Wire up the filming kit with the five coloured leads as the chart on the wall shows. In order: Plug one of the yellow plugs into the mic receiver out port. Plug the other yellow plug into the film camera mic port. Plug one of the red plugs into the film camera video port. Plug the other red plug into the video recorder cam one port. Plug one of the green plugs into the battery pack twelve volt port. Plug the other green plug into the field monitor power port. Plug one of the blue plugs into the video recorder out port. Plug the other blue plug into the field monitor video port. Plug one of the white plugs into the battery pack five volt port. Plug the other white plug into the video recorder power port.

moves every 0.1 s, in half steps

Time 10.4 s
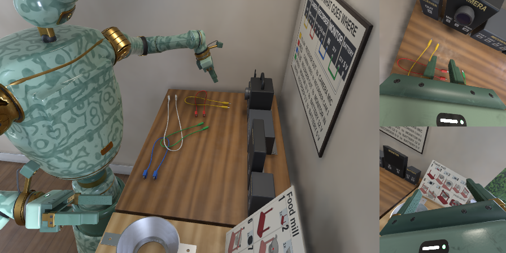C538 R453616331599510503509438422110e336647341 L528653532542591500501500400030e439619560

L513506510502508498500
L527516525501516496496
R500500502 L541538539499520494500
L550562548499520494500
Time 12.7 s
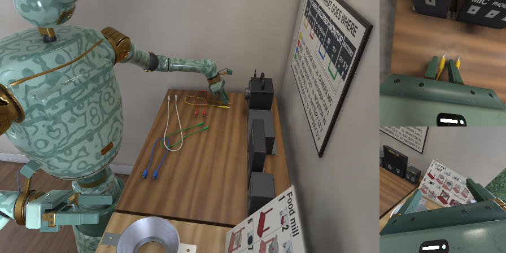C538 R453616331599510503509438422110e336647341 L545695547547588488474500403026e448635548

L500514500
L500508500500500500474
hold
hold
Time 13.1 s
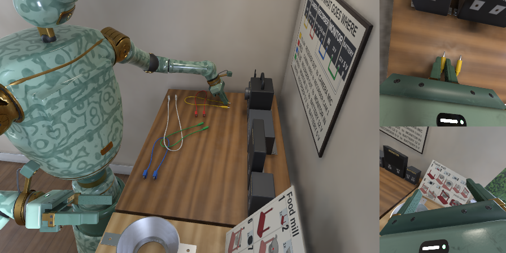C538 R453616331599510503509438422110e336647341 L545697547547588488474500403011e448636548

hold
hold
L500496500
L500488500
L500476500
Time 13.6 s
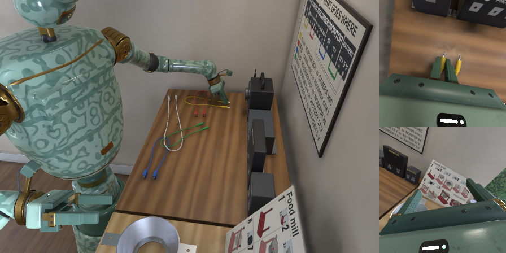C538 R453616332599510503509438422110e336647341 L545696547547588488474500403011e448635548

L500472500
L500482500
hold
hold
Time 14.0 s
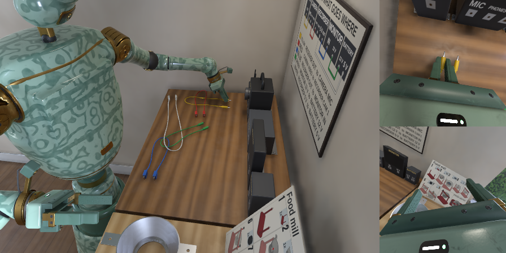C538 R453616332599510503509438422110e336647341 L545693547547588488474500403011e448633549

L500476500e497498504
L504454503500498500500
L522448515500494502500
L542456527500490502500
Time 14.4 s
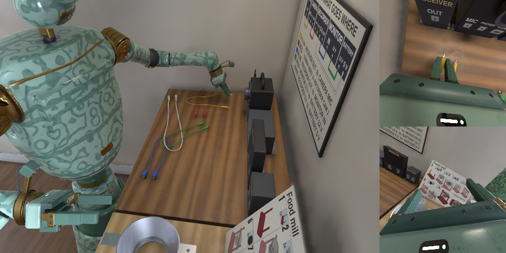C538 R453616331599509503508438422110e337647341 L548684550547588489477500403011e449631551

L556488525500490502500
L558520515500490502500
L543526507
L526516501
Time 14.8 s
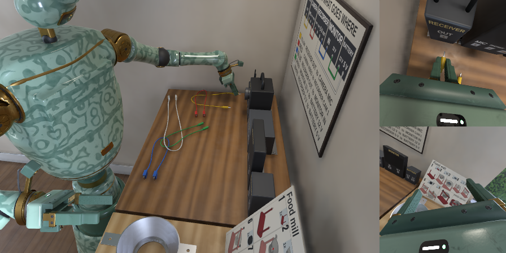C538 R453616331599510503509438422110e337647341 L559687553546589492482500402011e462628547

R498498500500500498500 L512510499
hold
L502502500
hold
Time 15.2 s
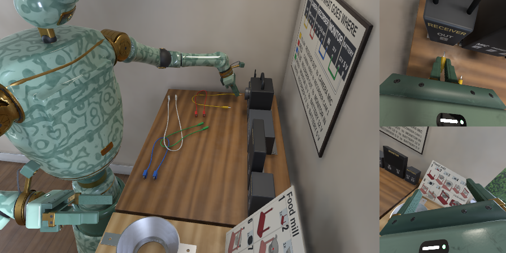C538 R453616332600509503508438422110e337647341 L560688553546588492482500402011e464629545

hold
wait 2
L510498501
L523498503
L525498505
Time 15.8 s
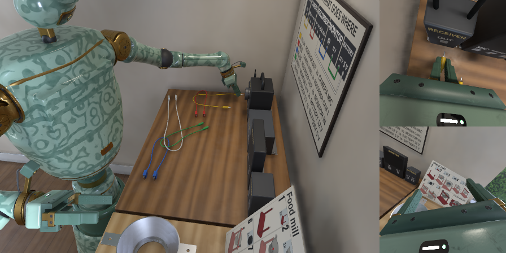C538 R453616332600509503508438422110e337647341 L563688553546588492482500402011e467629543

L519498504500500498500
L512498503
L510500501
L508500499
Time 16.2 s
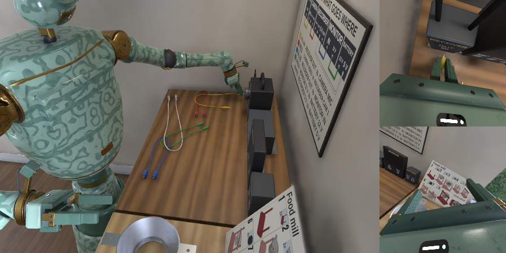C538 R453616332600509503508438422110e337647341 L566688553547588492482500402011e471628541

L506500499
L506498499
L508498499
L512500499
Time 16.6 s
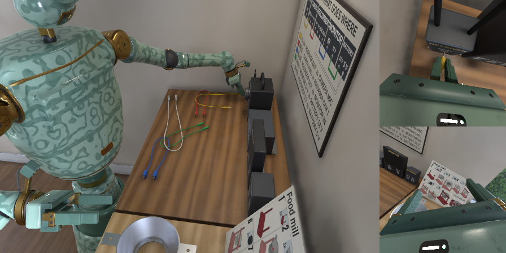C538 R453616332600509503508438422110e337647341 L568688553547588492482500402011e473628539

L518500496
L522502495
L525502493
hold
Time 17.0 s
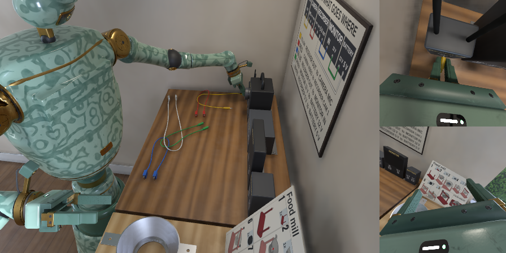C538 R452615332600509503508438422110e337647341 L570687553546589492482500402011e477627536

L516502496
hold
hold
L506502497
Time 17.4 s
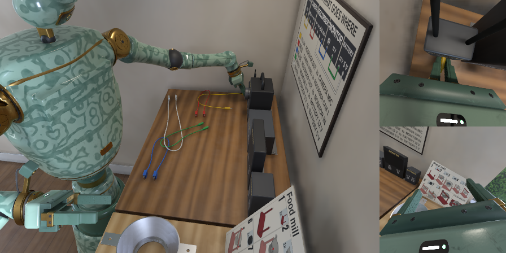C538 R452615332600509503508438422110e337647341 L571687553546589492482501402011e478627535

L502502498
L500500498
L500500496
L500500496
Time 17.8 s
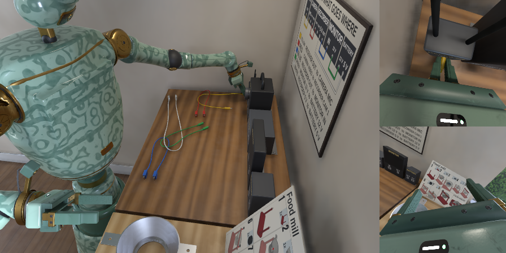C538 R453616332600509503508438422110e337647341 L571687553547588492482501402011e477627536

hold
hold
L500500496498500500510
L500500496498500500509
L498494498
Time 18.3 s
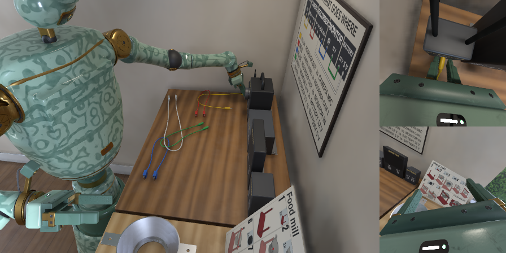C538 R453616331600509503508438422110e337647341 L571688552547588492483500402020e477627536

L494484503
L486472504
L478462505
L470456506
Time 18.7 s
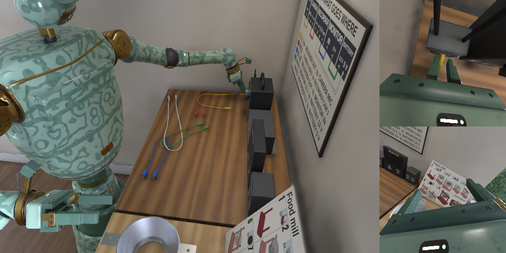C538 R453616332600509503508438422110e337647341 L568682553547588492483500402020e472626541

L466456506
L466464504
L470476504
L482486502500502500500
